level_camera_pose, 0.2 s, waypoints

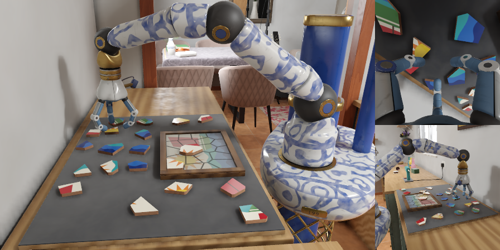R -225 353 876, -3 100 1, 39 2 -92, 55, tips 0 -35 137, 31 18 136, -31 17 136. Base. Camera 407, 0 37 93, 100 0 0
R444588469497600501539502408055t500500500i500500500m500500500 B500500500

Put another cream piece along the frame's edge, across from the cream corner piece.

R432591475495600502528503404055m501500500
